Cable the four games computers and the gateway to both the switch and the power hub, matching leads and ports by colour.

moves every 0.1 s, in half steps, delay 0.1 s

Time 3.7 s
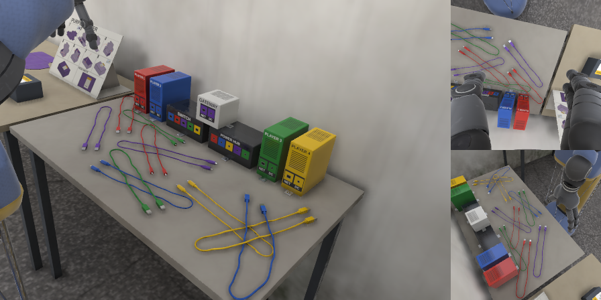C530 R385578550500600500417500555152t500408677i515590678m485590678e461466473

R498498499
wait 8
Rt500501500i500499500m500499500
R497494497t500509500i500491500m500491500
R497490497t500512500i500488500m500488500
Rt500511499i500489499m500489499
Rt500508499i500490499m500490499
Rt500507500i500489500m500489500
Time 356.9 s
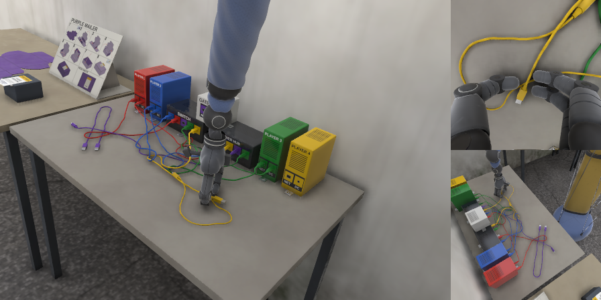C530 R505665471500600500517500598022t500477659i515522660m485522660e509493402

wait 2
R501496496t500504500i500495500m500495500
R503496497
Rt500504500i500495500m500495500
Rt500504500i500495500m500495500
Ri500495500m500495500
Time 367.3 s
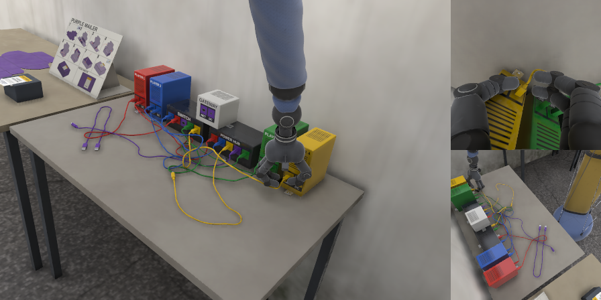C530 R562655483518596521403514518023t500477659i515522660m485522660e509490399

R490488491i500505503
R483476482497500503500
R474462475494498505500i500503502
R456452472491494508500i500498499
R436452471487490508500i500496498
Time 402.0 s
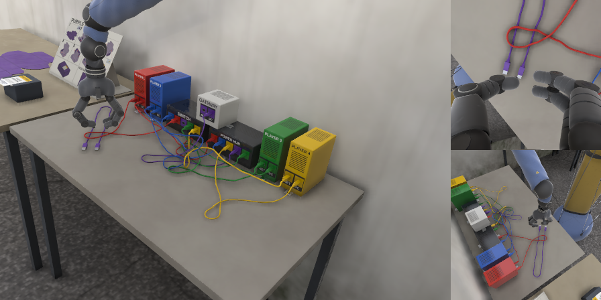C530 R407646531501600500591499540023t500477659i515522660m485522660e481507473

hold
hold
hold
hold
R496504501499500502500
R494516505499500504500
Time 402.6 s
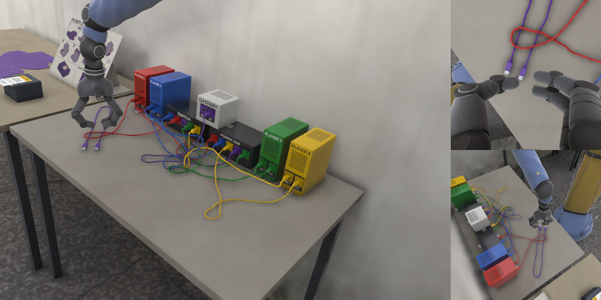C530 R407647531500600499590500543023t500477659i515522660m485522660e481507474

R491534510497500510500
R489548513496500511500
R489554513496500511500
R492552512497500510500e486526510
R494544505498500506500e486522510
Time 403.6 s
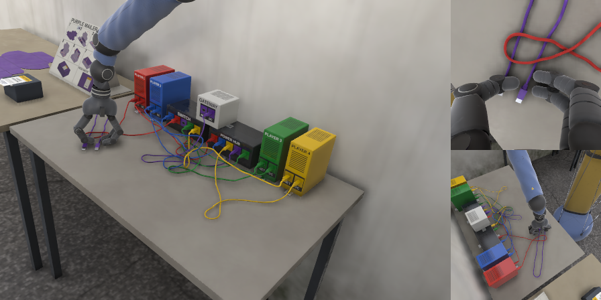C530 R404665535490599495589511543023t500477658i515522660m485522660e476516477

hold
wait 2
R499498496t500503500i500496500m500496500
R500498494t500504500i500495500
Rt500504500i500495500m500496500
Rt500503500i500495500m500495500
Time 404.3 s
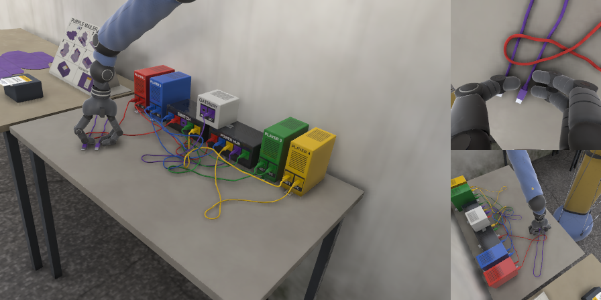C530 R404665535490599496589511543018t500479658i515519660m485520660e476517477

Rt500503500i500495500
Rt500503500i500495500m500496500
Rt500504500i500495500m500495500
Rt500504500i500495500
Rt500504500i500495500m500495500
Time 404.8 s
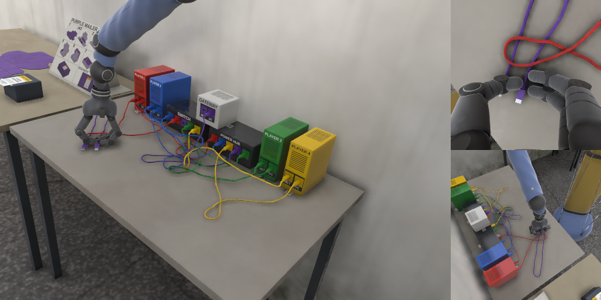C530 R404666535490599496589511543007t500484659i515512660m485514660e476517477

Rt500501500i500495500m500495500
Rt500498500i500495500m500495500
Ri500494500m500501500
Rt500504498i500497498m500498499
Rt500507497i500497497m500497498
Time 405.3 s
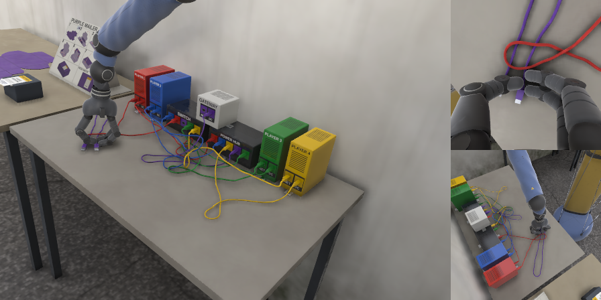C530 R404665535490599496589511543001t500484659i515506661m485509660e476517477

Rt500505498i500499498m500497499
Rt500504498
Rt500504498i500498498m500496498
Rt500505497i500497498
R499494497
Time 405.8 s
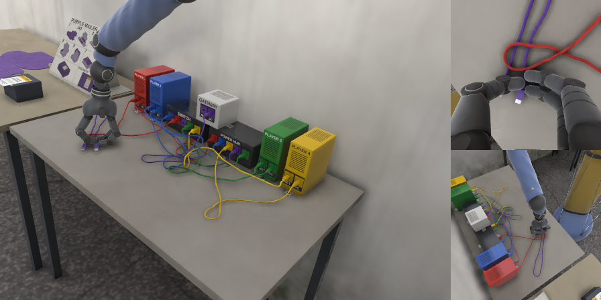C530 R404665535490599496589511543000t500486659i515506660m485509660e476517477

R498490499t500506497m500495498
R498484499i500496498
R499478497
R499470497t500503499i500498499m500497499
R499466497
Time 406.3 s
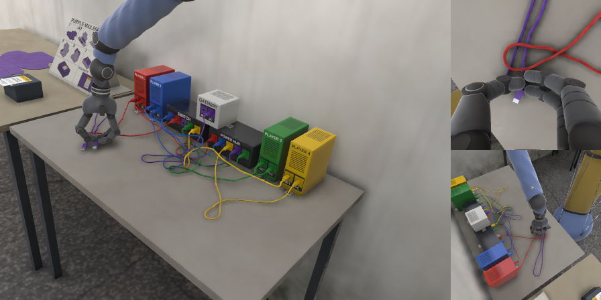C530 R404663535490599496589511543000t500487658i515506660m485508660e477515476

R499462497
R498460499
R498466499
R498474499
R499484497
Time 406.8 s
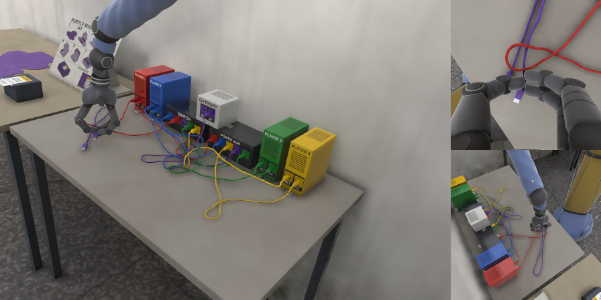C530 R404654535490599496589511543000t500487659i515506660m485509660e479511475

hold
hold
R501500490500502500500
R504504480501504498500
R509512463502508494500
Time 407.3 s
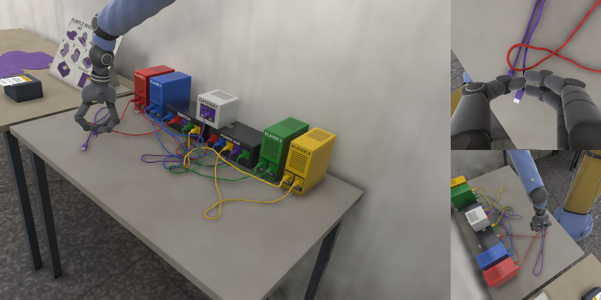C530 R404653534490599496590511543000t500487659i515506660m485509660e480511474

R514518450503512490500
R517522438504514489500
R517524438505514489500
R515528446504510493500e510510480
R508530454502506494500
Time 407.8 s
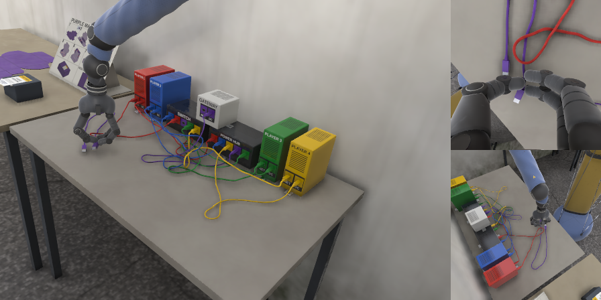C530 R409658522497600499594503534000t500487659i515506660m485509660e484513468

R503526470
R500520479
R500514487500502500500
R499508491
R497502495
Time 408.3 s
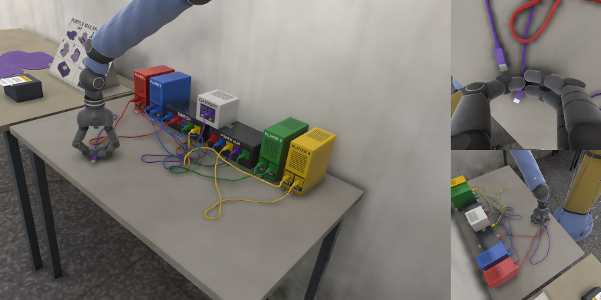C530 R410665515500600500595500531000t500487659i515506660m485509660e484515466

hold
Rt500504498i500497498m500496498
hold
Ri500496498
Rt500501499i500501499m500500499
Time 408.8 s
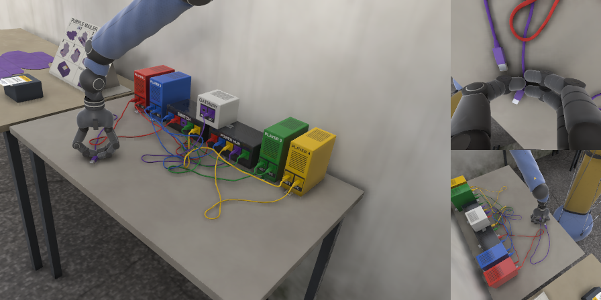C530 R410666515500600500595500530000t500488658i515506660m485509660e484516466

Rt500494500i500509500m500507500
Rt500489502i500515500m500512500
Rt500489502i500514500m500512500
Rt500494500i500509500
Rt500496500i500503500m500503500
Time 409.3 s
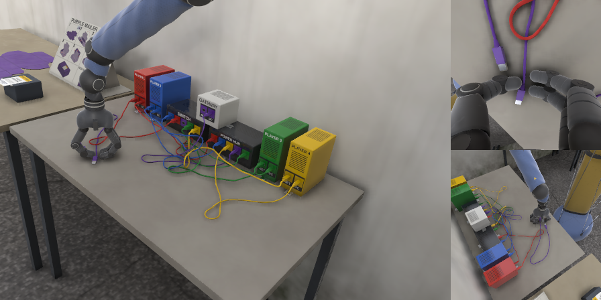C530 R410666514500600500595500530016t500480659i515518660m485518660e484516466

hold
Rt500499500
Rt500501500
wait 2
R499496497500498500500
R499490497500494500500
R499482497500492500500
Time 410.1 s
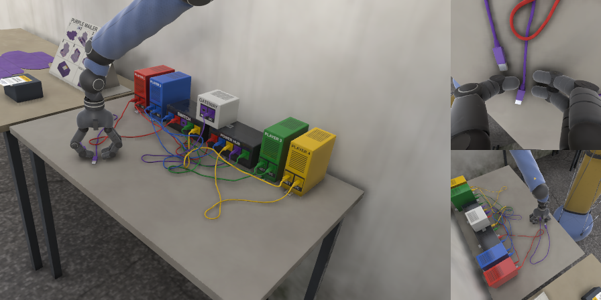C530 R410666514500600500595500531022t500477659i515522660m485522660e484516466

R499478497500490500500
R499478497500490500500
hold
hold
hold
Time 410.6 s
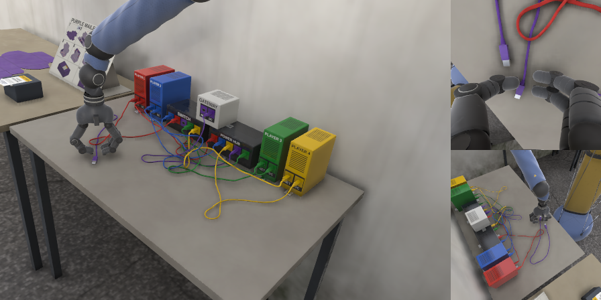C530 R410662514499600500593501538022t500477659i515522660m485522660e485514465

hold
hold
R494502498500490500500
R490508497501482498500
R489516496501480498500
R489520496502482501500
